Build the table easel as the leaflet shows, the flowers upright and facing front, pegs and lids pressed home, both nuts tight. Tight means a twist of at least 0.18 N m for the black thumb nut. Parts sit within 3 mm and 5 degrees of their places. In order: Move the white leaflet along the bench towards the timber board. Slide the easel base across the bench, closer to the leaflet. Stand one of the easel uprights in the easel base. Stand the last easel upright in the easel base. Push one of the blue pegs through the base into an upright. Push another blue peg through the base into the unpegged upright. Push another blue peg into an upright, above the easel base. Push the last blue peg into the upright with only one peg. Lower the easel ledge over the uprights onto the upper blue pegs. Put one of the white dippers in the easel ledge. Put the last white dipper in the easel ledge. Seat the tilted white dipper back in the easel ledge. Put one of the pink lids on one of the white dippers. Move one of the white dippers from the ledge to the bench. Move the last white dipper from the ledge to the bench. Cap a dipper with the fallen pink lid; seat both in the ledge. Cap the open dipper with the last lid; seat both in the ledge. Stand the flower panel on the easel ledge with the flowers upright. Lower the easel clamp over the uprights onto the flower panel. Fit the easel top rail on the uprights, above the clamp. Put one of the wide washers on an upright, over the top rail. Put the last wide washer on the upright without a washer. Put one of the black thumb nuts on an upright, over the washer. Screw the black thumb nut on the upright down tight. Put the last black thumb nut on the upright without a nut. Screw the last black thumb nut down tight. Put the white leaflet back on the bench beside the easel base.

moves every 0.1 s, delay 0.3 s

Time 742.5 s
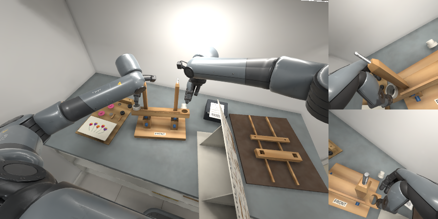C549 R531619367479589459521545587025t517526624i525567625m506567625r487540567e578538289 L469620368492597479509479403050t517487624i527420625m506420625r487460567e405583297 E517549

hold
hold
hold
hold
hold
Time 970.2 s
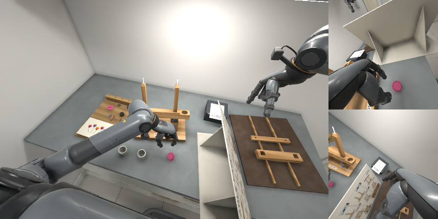C549 R582586326479589459520545587071t517487622i529603624m506544575r487540567e621521240 L505643322498597475404492473019t517479624i526430625m506456575r487460567e410606277 E517549

L519502498503489521500t500497499i500504499m500500499r500500499
L518516493506490520500t500498500i500501500m500499500r500500501
L517527491509490519500t500498500m500500499r500500499
L514533489510491517500t500495499i500503499m500500498r500500498
L511533489510493514500t500499500i500500501m500501500r500499500
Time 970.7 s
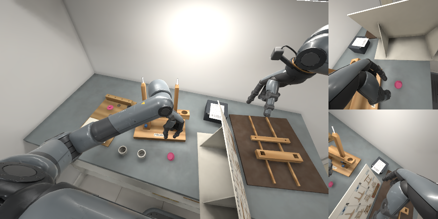C549 R582586326479589459520545587071t517487622i529603624m506544575r487540567e621521240 L510633324471589464420457457013t517475623i525434624m506456575r487460567e424601296 E517549

L507526492508496509500t500498500i500501500r500500501
L504517495505498505500t500495499i500504499m500500499r500500499
L501508497503499502500t500501500i500499500m500500501r500500501
hold
Lr500500501
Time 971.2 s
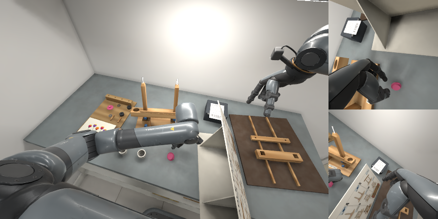C549 R582586326479589459520545587071t517487622i529603624m506544575r487540567e621521240 L516648320451583473442446439009t517472623i525436625m506457574r487459566e437604298 E517549

L500500500t500502501
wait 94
L500501500t500497500i500501500
L500503500499500500500t500493499i499505499m500500498r500500499
L500506499499500501500t500498500i500501500m500499500r500501500
L500509499r500500501
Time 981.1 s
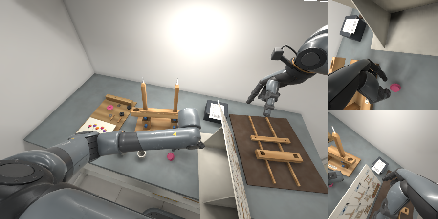C549 R582586326479589459520545587071t517487622i529603624m506544575r487540567e621521240 L517651319450583474444446437010t517473624i525435625m506457575r487460567e438604298 E517549

L501511499m500500501r500500501
L500512499
L499511498500500501500
L499510498
L498508499
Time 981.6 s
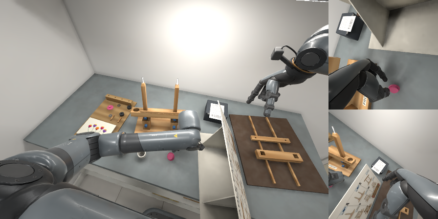C549 R582586326479589459520545587071t517487622i529603624m506544575r487540567e621521240 L517654319449582473444445437007t517470624i525437625m506456575r487460567e439605297 E517549

L496506498
L495505498
L496504497
L496504497
L496504498
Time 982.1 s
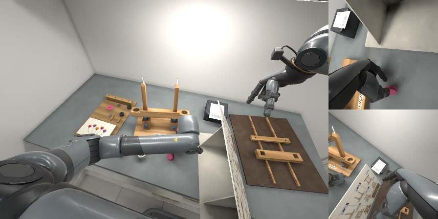C549 R582586326479589459520545587071t517487622i529603624m506544575r487540567e621521240 L516659318448581473445445437007t517470624i525436625m506456575r487460567e438606296 E517549

L496503498
L496503498
L496503498
L497502498
L498501499
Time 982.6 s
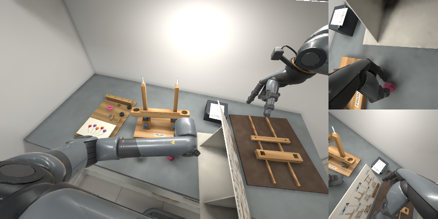C549 R582586326479589459520545587071t517487622i529603624m506544575r487540567e621521240 L514662316449582473445445437007t517470624i525436625m506456575r487460567e436607295 E517549

hold
hold
hold
hold
hold
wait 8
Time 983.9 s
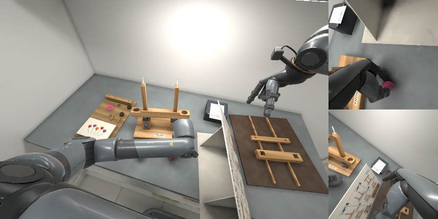C549 R582586326479589459520545587071t517487622i529603624m506544575r487540567e621521240 L512663316449582473445445437007t517470624i525436625m506456575r487460567e435607294 E517549

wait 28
Lt500497500i500501500
Lt500494500i500504500
hold
Lt500495500i500504500
Lt500495500i500504500
Lt500495500i500505500
Lt500497499i500502499r500500499
Lt501494497i500506497m500500498r500500497
L500500500t501492497i499507497m500500497
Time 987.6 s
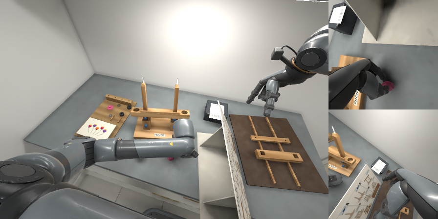C549 R582586326479589459520545587071t517487622i529603624m506544575r487540567e621521240 L512663316449582473445445437000t517464624i525441625m506456575r487460567e435607294 E517549

Li499508497m500500497r500500497
Lt502492498m500500497r500500497
Lm500500497r500500497
Lm500500497r500500497
hold
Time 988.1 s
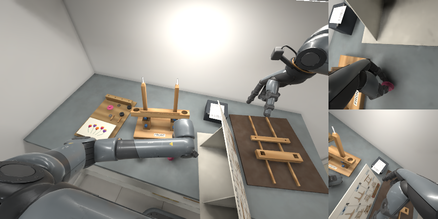C549 R582586326479589459520545587071t517487622i529603624m506544575r487540567e621521240 L512663316449581473445445437000t516462623i525442624m506456572r487460564e435607294 E517549

Lm500500497r500500497
hold
hold
L500499500m500500497r500499498
L500497500
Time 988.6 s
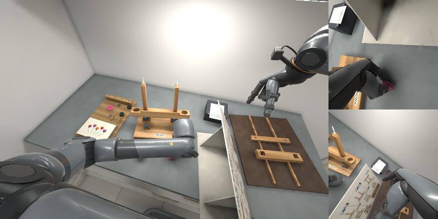C549 R582586326479589459520545587071t517487622i529603624m506544575r487540567e621521240 L512663316449582473445445437000t516462623i525442624m506456568r487460560e435607294 E517549

L500493500
L500490499t503493498m500499499r500498499
L500488499
L500487500
L500489500
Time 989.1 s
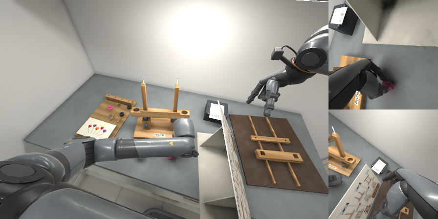C549 R582586326479589459520545587071t517487622i529603624m506544575r487540567e621521240 L512661316449582473445445437000t516462623i525442624m506456564r487459557e435607294 E517549

L500493500
L500496500
hold
hold
hold
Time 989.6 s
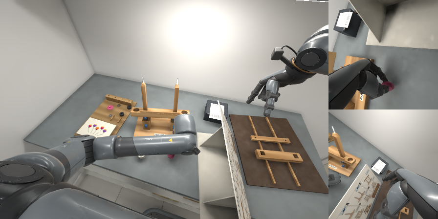C549 R582586326479589459520545587071t517487622i529603624m506544575r487540567e621521240 L512655316449582473445445437000t516462624i525442624m506455564r486457556e435606295 E517549

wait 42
Lt503492498
hold
hold
hold
hold
hold
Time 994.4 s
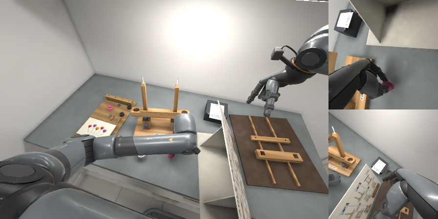C549 R582586326479589459520545587071t517487622i529603624m506544575r487540567e621521240 L512655316449582473445445437000t517462624i525442624m506455564r486457556e435606295 E517549

hold
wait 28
L500500500499501498500
L499499500499501494500
L498499500500500489500
L497499501500499484500
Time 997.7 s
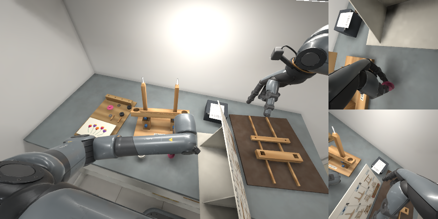C549 R582586326479589459520545587071t517487622i529603624m506544575r487540567e621521240 L512655316449582473445445438000t517462624i525442624m506455564r486457556e435606295 E517549

L496499500499500480500
L495499500500500478500
L496500500501500477500
L496501500502500477500
L496501500503499477500
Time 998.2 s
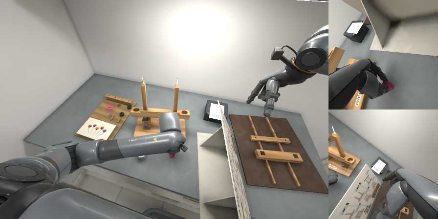C549 R582586326479589459520545587071t517487622i529603624m506544575r487540567e621521240 L512655316473592472431461439000t517462624i525442624m506455564r486457556e423606289 E517549

L496502499505499477500
L496501496506499477500
L496501495507498477500
L497501494509498478500
L496502492510498479500
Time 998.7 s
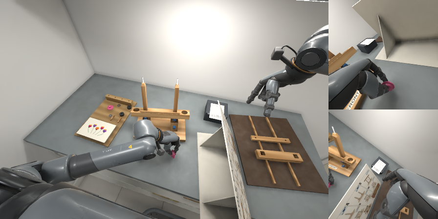C549 R582586326479589459520545587071t517487622i529603624m506544575r487540567e621521240 L512655316515596478423498437000t517462624i525442624m506455564r486457556e406605273 E517549

L495503491510498479500
L495504491510499479500
L494505492510499481500
L494506493509498483500
L496508494506499487500
